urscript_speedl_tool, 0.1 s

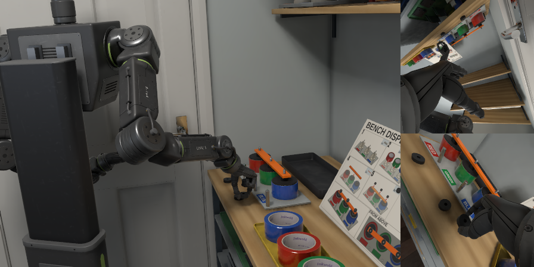R 96 562 1298, 1 100 0, 82 0 57, 15, tips 12 21 104, 13 58 105, 5 38 53, -8 35 47, -18 35 43. L -256 402 1472, 46 -88 16, -88 -41 25, 81, tips 13 10 103, 18 -89 104, 3 -90 105, -11 -90 102, -24 -88 86. Base. Camera 607, -2 27 96, 100 7 0

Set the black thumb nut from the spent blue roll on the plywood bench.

speedl(in_tool([0.000, 0.000, 0.049, 0.00, 0.00, 0.00]), a=5) # right
rq_move(255) # right
set_thumb([0.000, 0.000, 0.000]) # right
set_index([0.000, 0.000, 0.000]) # right
set_middle([0.000, 0.000, 0.000]) # right
set_ring([0.000, 0.000, 0.000]) # right
set_little([0.000, 0.000, 0.000]) # right
speedl(in_tool([0.000, 0.000, 0.000, 0.00, 0.00, 0.00]), a=5) # left
rq_move(0) # left
set_thumb([0.000, 0.000, 0.000]) # left
set_index([0.000, 0.000, 0.000]) # left
set_middle([0.000, 0.000, 0.000]) # left
set_ring([0.000, 0.000, 0.000]) # left
set_little([0.000, 0.000, 0.000]) # left
set_base([0.000, 0.000, 0.00])
